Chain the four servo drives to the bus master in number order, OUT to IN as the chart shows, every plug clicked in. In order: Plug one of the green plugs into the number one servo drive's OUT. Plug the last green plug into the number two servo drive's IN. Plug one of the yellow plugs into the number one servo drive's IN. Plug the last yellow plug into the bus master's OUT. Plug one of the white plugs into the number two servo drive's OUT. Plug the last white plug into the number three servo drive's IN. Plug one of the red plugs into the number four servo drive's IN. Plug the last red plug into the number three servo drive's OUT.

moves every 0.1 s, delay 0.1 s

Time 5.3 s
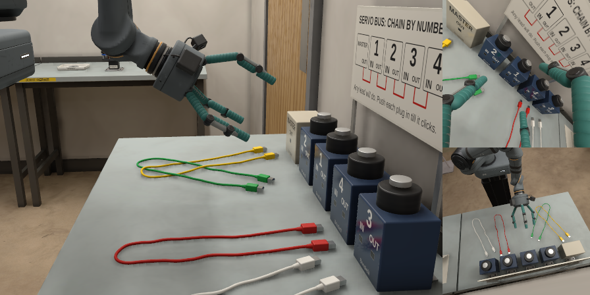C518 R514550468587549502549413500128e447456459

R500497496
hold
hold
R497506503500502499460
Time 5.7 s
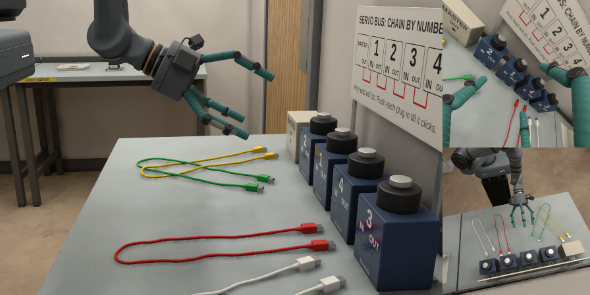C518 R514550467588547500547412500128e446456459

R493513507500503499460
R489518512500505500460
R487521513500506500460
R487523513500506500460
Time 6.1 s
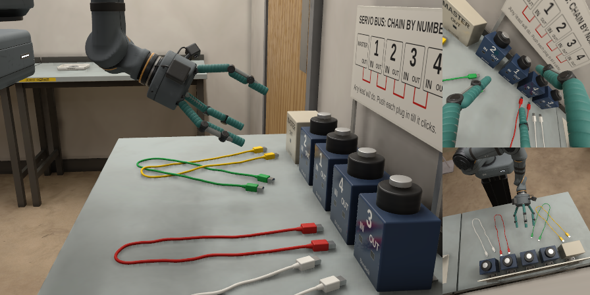C518 R510557471588546494546411497105e443464467

R487524513500506500460
R487524513500506500460
R487523513500505500460
R486523513500505501460
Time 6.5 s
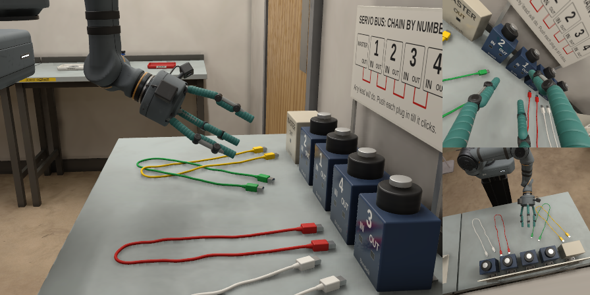C518 R504567476588546486545411493069e438475477

R486523513500506501467
R487523514501506500500
R487523513501505500500
R489519511500504501500
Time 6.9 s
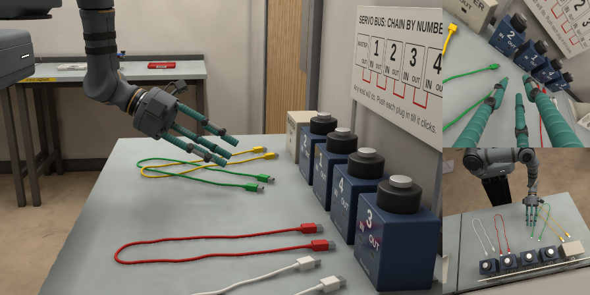C518 R498577482586546479544411488036e434486485

R492513508500503501500
R496507504
hold
hold
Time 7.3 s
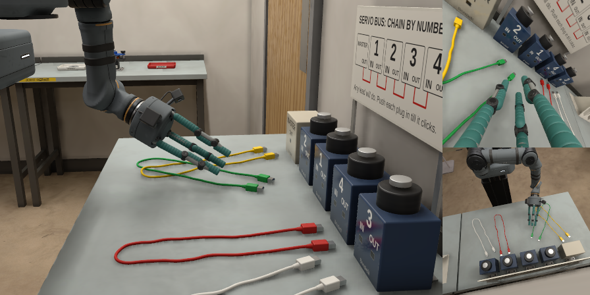C518 R496581484585546476544411487036e433490488

R500500500500500500500
hold
hold
R507503500500502500500
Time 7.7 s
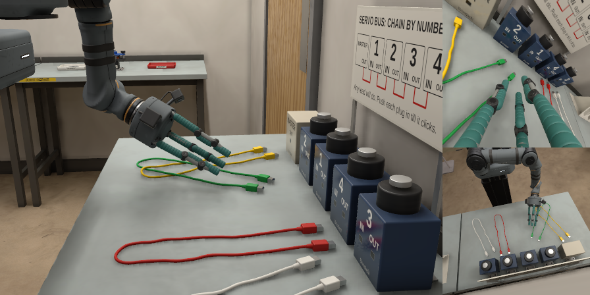C518 R496581484585546476544411487036e433490488

R515507499500504500500
R522511499500505500500
R525513499500505500500
R522513498500504500500
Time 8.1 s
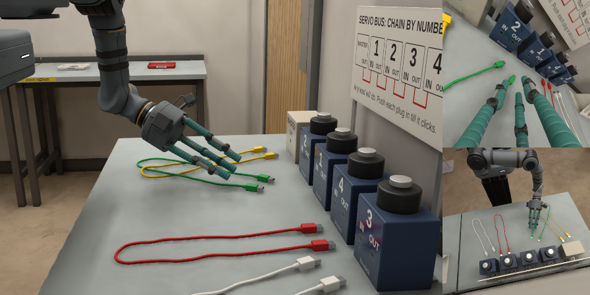C518 R505585484583546469543411484036e441495488

R516512497
R511510497
R509509497501500500493
R505507498
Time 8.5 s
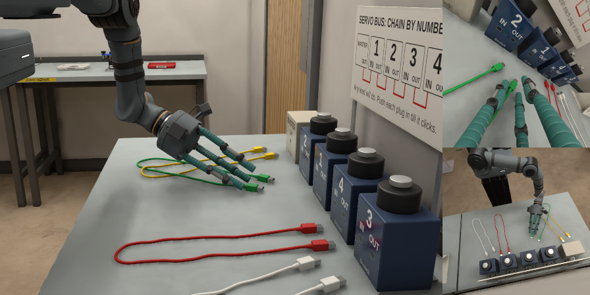C518 R510590482583546468543411483036e446501487

R501504500
R499502501
hold
R500500500
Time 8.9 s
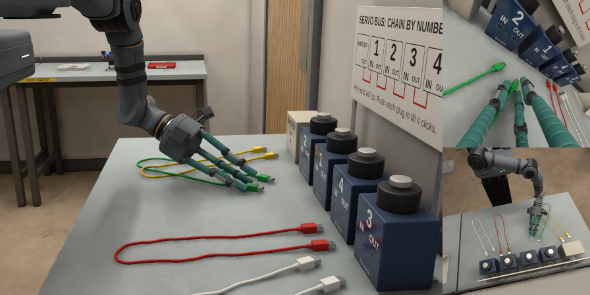C518 R511591482583546468542411483029e446502487

R500500500500499501471
hold
R500500500500500500500
hold
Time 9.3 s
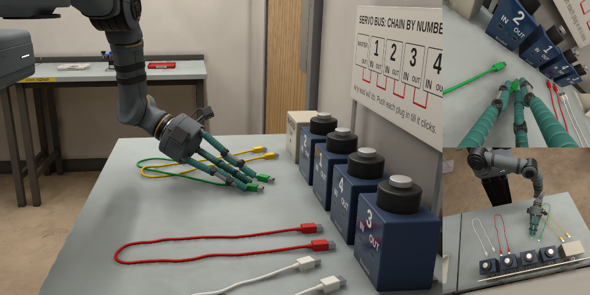C518 R511591482583546469543411483020e446501487

hold
hold
hold
hold
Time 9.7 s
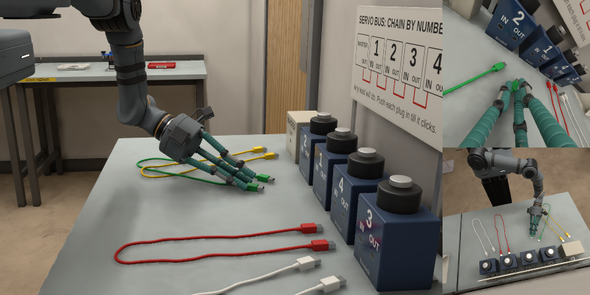C518 R511591482583546468543411483019e446501487

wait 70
R500499499
R501493499
R502486498
R507482491500496500500
R513481483500490499500
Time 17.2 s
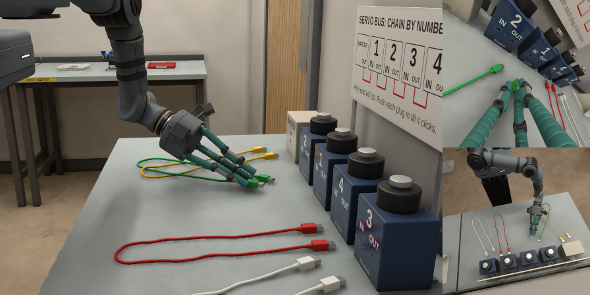C518 R511587482583547469543412483019e447496485

R520486474500486499500
R524492469500484500500
R525495467500483500500
R524496468500483500500
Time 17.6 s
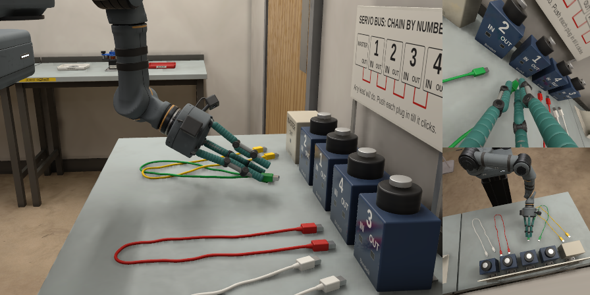C518 R520582470588546488546411493019e454489469

R522498473500485500500
R521500479500489500500
R519502487500494500500
R516503494
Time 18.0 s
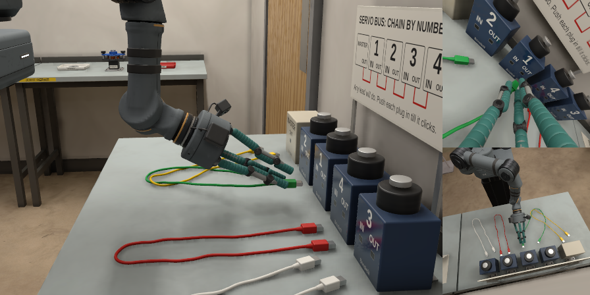C518 R529581459589546505546411502019e464488453

R509502498
R503501499
hold
hold
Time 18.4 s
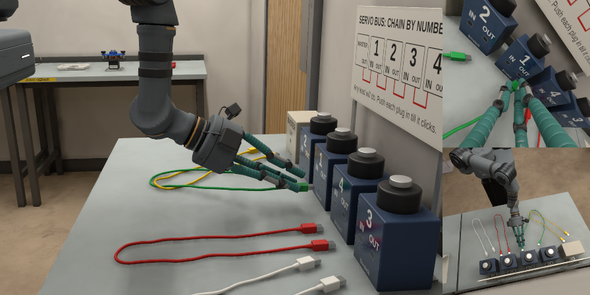C518 R533582458588546506546411502019e466489452

hold
hold
hold
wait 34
R505500503
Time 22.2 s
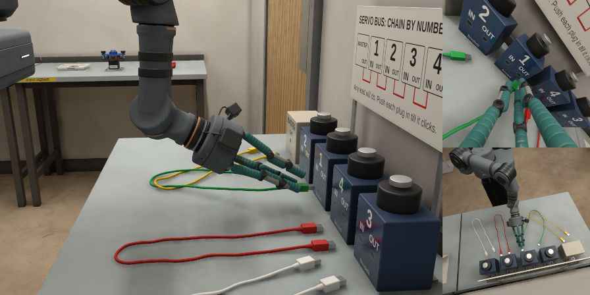C518 R533582458588546505546411502019e466489452

R511499505500499501500
R511500504
R509500502
R508500500
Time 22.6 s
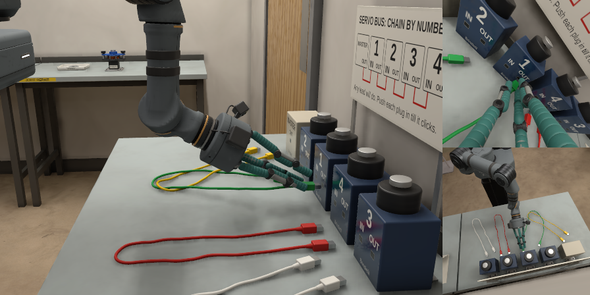C518 R537582460588547506547412502019e469488451

R508500500
R510500501
R512500501
R513500501
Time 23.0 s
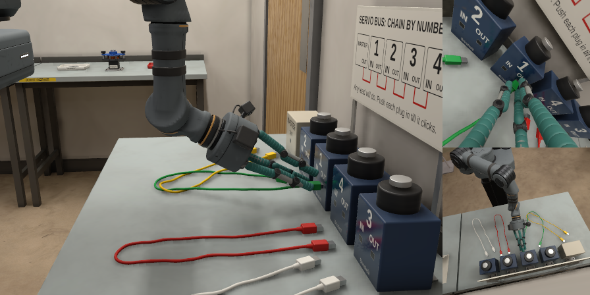C518 R540582460588548506548412503019e471488450

R514500501500500499500
hold
hold
R507500501
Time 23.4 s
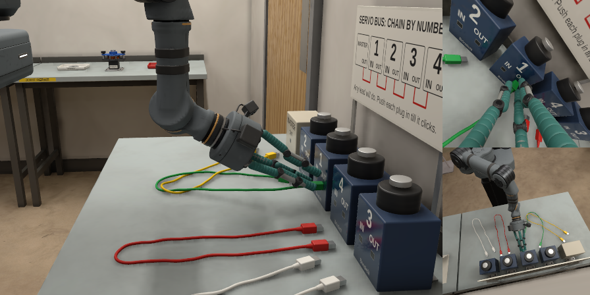C518 R541582460587548506548413503019e472488449

R502500501
R499500501
R498500500
R497499500
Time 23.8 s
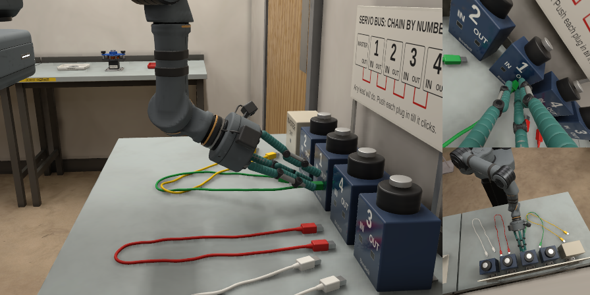C518 R540582460588547506547412503019e471489450

hold
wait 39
R497500500500500500517
hold
hold
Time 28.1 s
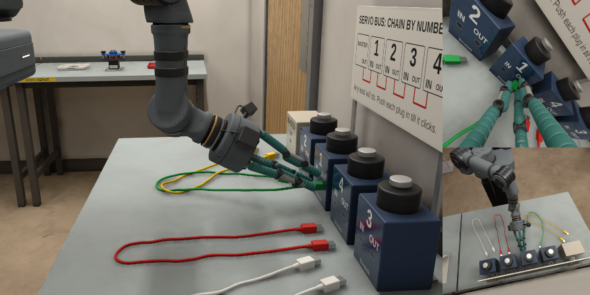C518 R540582460588547506547412503022e470489450

R500499500
hold
hold
R499499500
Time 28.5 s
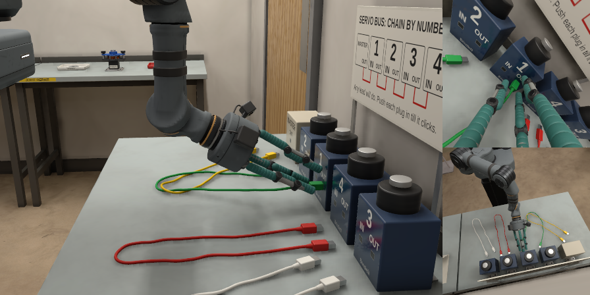C518 R540582460588547506547412503036e470489450

R495495500
R490490501
R484484505500502500500
R480483514500505500500
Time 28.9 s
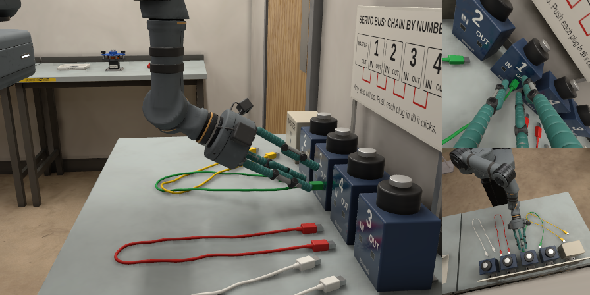C518 R537579460588547506547412502036e467484452

R480489528499510499500
R482497539499515499500
R481502545500517499500
R480503546500517499500
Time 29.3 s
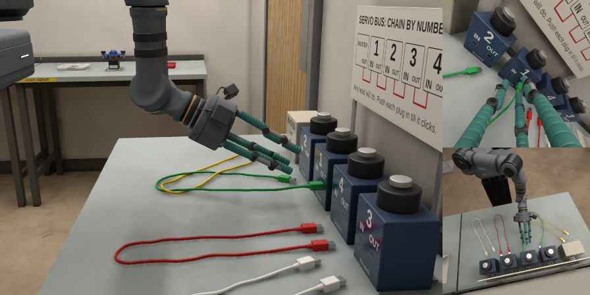C518 R529575473588546491546411495036e457484470

R480504545500517500500
R480507543500517500500
R482510538500515500500
R485512532500512500500
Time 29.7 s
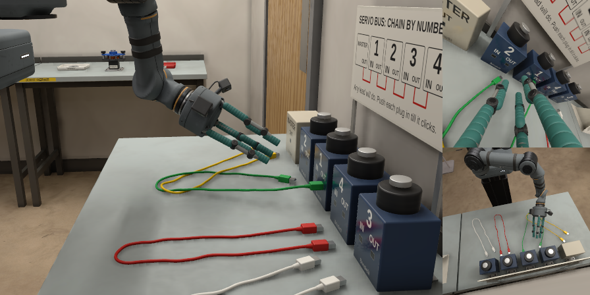C518 R521577491583546469543411484036e451492490

R489510521500508500500
R493507513500505500500
R497503506
hold
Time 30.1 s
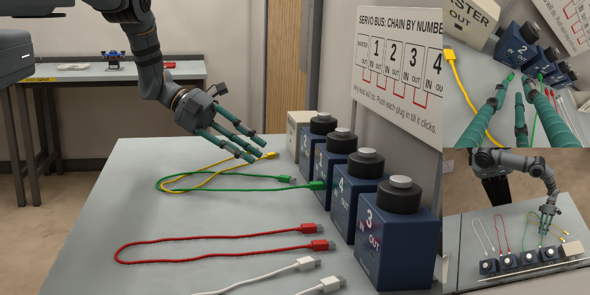C518 R516581500579546459541411479036e449499498

hold
R507503498
R514507496
R521512493500501500500
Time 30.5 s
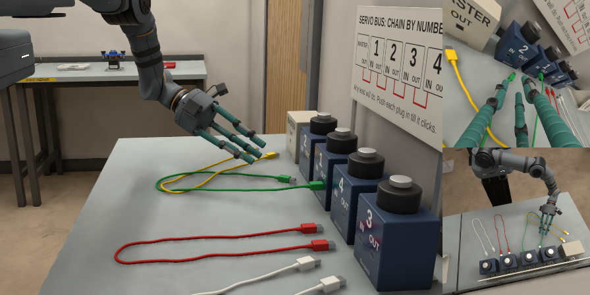C518 R518582499579546460541411479036e451500496

R523514491
R521513492
R516511494
R511510496
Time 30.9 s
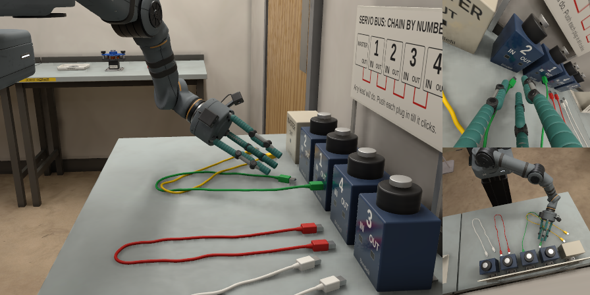C518 R527587496579546458540411479036e456507494

R508510496500499500493
R505507498
R501504499
hold
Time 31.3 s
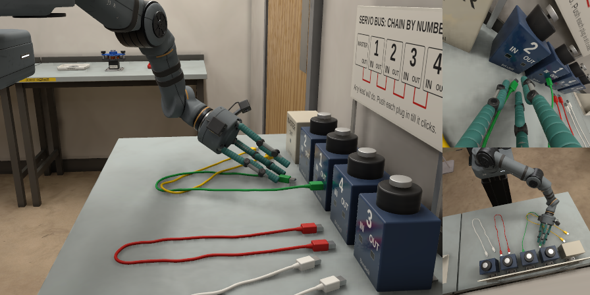C518 R530591495579545459540411479029e457510492

hold
hold
R501500500501500500471
hold
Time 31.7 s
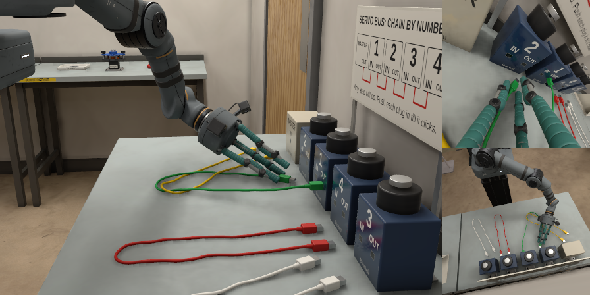C518 R530591495579546459540411479028e457510492

R500500500
hold
hold
hold
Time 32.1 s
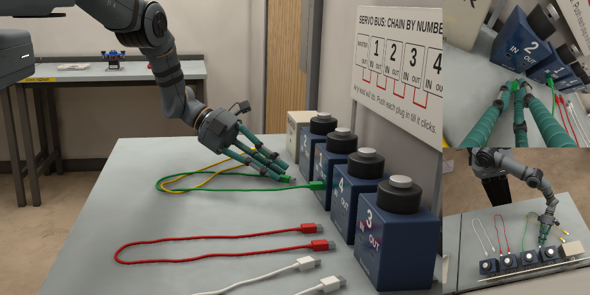C518 R530591495579546460540411478019e457510492

hold
hold
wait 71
R496494500
R492488500
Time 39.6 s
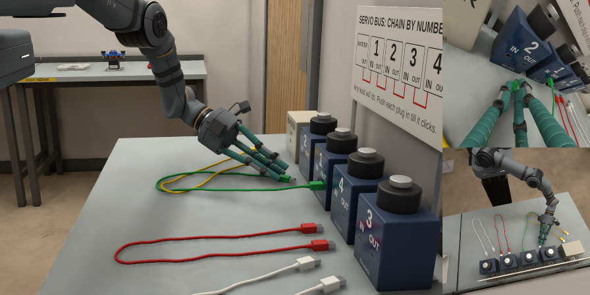C518 R530591495579546459540411478019e457509492

R490484500
R490484500499500500500e495485500
R493488503499495500500
R497492504499490499500
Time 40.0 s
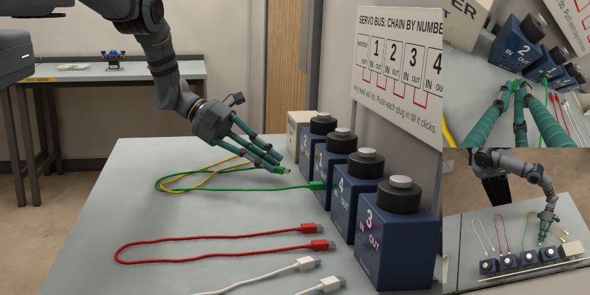C518 R526584495580546461541411479019e455501492

R499495504500486499500
R500496505500484500500
R500496506500483500500
R500497507500483500500
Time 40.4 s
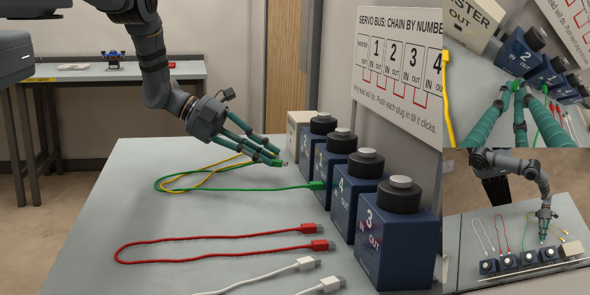C518 R526582497587545479544411489019e453496486

R500498507500483500500
R502498507500484501500
R504499507500488501500
R506500506500492500500
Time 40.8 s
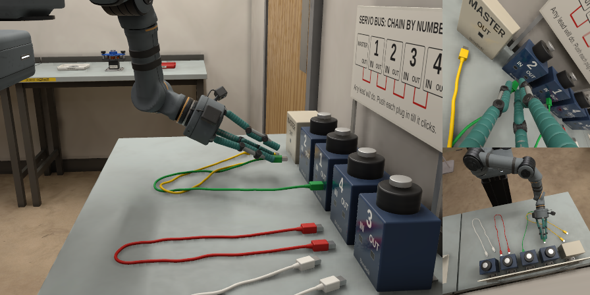C518 R526581500589545500545411500019e454493479

R509502506
R511503505
R508502503
hold
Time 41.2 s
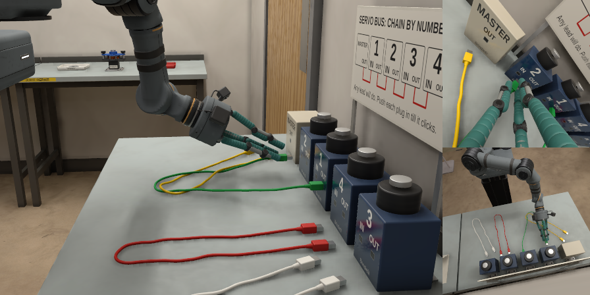C518 R530582503589545505545411502019e456494478

R500499500500499500500
hold
hold
hold
